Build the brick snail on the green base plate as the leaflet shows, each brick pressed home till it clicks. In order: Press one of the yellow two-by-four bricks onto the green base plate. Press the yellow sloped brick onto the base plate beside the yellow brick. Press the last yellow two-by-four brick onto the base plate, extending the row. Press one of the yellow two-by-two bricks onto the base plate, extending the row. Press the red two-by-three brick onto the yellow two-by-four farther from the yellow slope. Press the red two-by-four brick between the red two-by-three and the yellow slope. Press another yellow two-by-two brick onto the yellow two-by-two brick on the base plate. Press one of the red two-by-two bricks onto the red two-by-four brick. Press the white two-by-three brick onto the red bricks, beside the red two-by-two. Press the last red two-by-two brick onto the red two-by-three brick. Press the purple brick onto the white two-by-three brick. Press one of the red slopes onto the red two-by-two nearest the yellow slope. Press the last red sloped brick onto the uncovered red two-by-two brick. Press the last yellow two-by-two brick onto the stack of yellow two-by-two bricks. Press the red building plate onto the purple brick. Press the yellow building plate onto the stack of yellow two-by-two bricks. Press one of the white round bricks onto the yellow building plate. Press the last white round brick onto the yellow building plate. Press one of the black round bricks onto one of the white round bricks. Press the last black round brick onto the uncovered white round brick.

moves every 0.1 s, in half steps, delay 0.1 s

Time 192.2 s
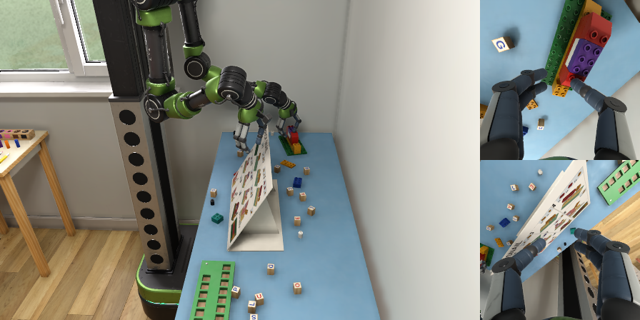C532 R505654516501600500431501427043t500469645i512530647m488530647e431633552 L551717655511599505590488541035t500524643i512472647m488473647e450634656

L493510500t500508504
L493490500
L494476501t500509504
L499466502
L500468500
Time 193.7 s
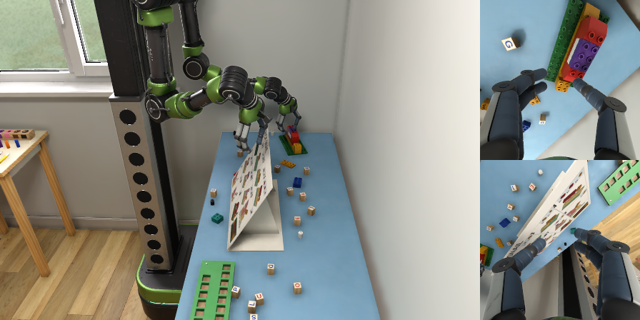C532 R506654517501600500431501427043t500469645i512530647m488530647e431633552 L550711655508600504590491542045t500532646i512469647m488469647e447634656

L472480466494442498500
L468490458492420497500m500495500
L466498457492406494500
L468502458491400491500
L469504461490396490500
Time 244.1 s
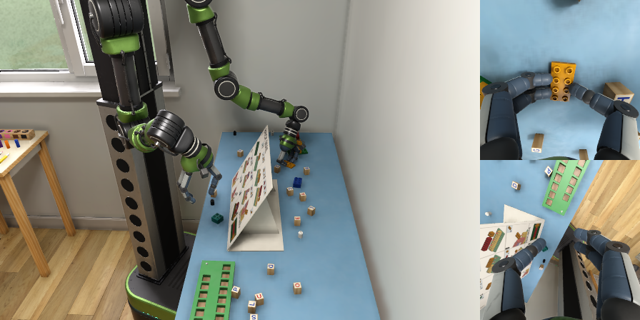C532 R469666469501600500410501455043t500469645i512530647m488530647e411646528 L546740620502600502432503427022t500521629i512481631m488481631e481644623

Li500503498m500505498
Lt500494497i500504498
Lm500506498
Lt500493497i500505498
Lm500507497
hold
L499494502t500492496i500506497m500508497
L499486502
L499476502499500498500t500491495i500507497m500508496
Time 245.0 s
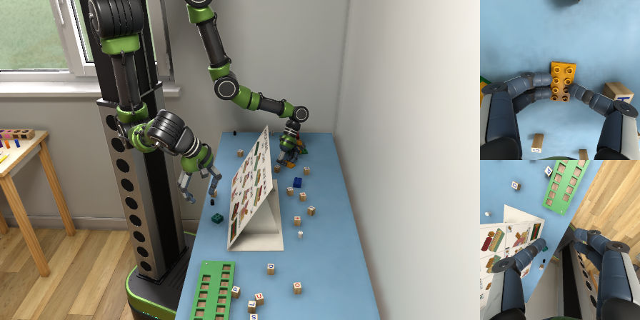C532 R469666469501600500410501455043t500469645i512530647m488530647e411646528 L546739620502600502432503427019t500518628i512482630m488482630e480644623

L498466501500502492500
L499448504500514484500
L499432510503530474500
L504428518508554471500
L507436522511574472500
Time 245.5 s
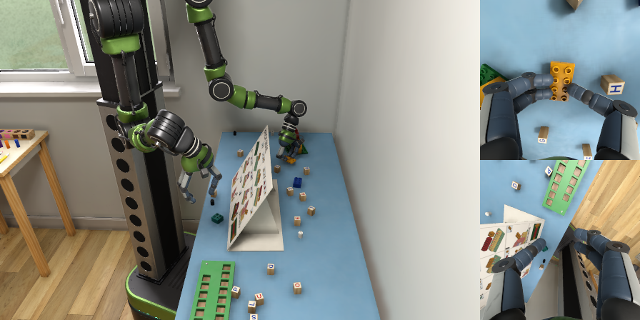C532 R469666469501600500410501455043t500469645i512530647m488530647e411646528 L547731621512599502426510433018t500518628i512483630m488483630e471646622

L511446528518588478500
L513456530523594483500
L515462531525598490500
L515466531528598497500
L516470533528598503500
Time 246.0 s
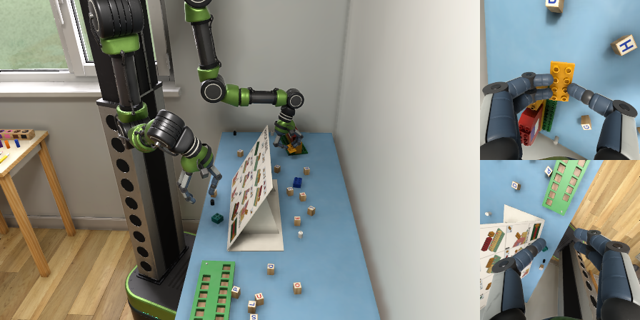C532 R469666469501600500410501455043t500469645i512530647m488530647e411646528 L550721626527596502405527482018t500518628i512483630m488483630e467646622

L516472533527598507500
L518474536526598511500
L518474536523598516500
L519474536520598520500
L521476539517598523500
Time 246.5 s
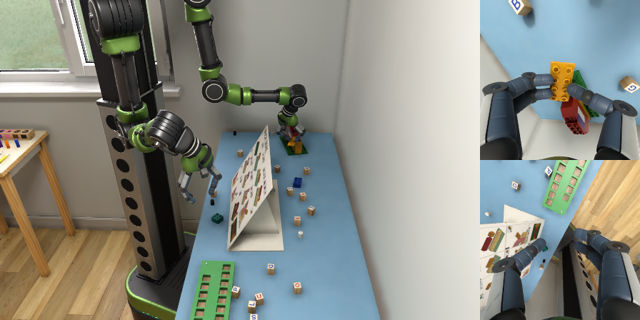C532 R469666469501600500410501455043t500469645i512530647m488530647e411646528 L553716633524597502416520550018t500518628i512483630m488483630e469646621

L522478541512598524500
L523480545510598523500
L525494548507590522500
L523510547503576519500
L518526536500550515500
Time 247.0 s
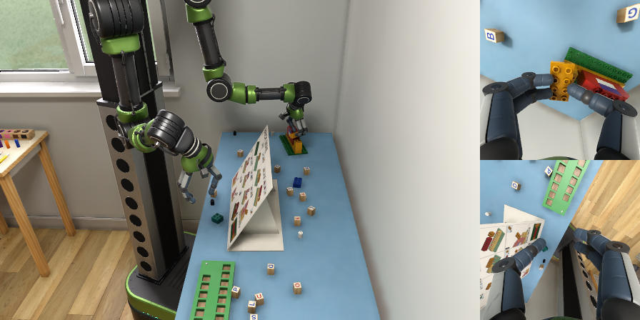C532 R469666469501600500410501455043t500469645i512530647m488530647e411646528 L558713642507600498468504595018t500518628i512483630m488483630e475645622

L509534521499528510500
L502528509
hold
hold
hold
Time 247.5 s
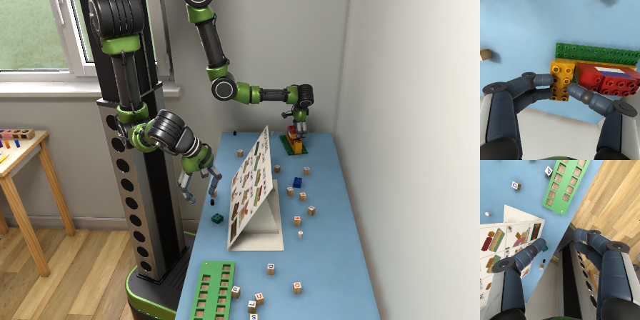C532 R469666469501600500410501455043t500469645i512530647m488530647e411646528 L560718646501600497485503599018t500518628i512483630m488483630e478645623

hold
L498510499
L498518499498500501500
L498522499
L498520501
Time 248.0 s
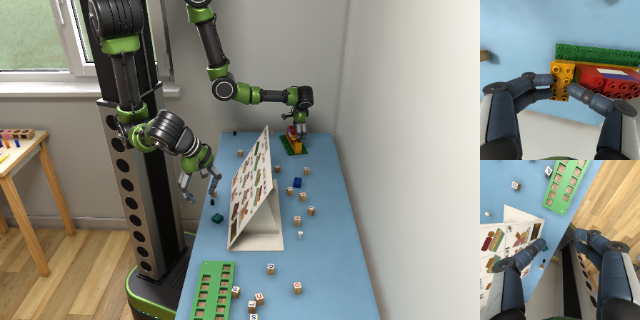C532 R469666469501600500410501455043t500469645i512530647m488530647e411646528 L560720646500600497485503599018t500518628i512483630m488483630e479645623

L498516501
L498512499
hold
L498504499t500492496i500505498m500508496
hold
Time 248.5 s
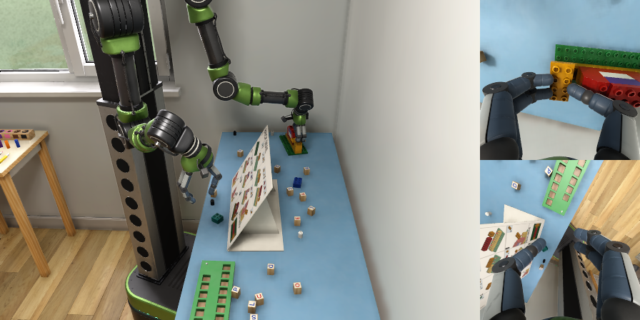C532 R469666469501600500410501455043t500469645i512530647m488530647e411646528 L560722646500600496485504599018t500518628i512483630m488483630e479644623

Lt500492497i500506498m500507498
Lt500493497m500507498
Lt500496499i500503499m500505499
Lt500495498m500505498
Lt500494497i500505498m500506497
Lt500491495i500506497m500508496
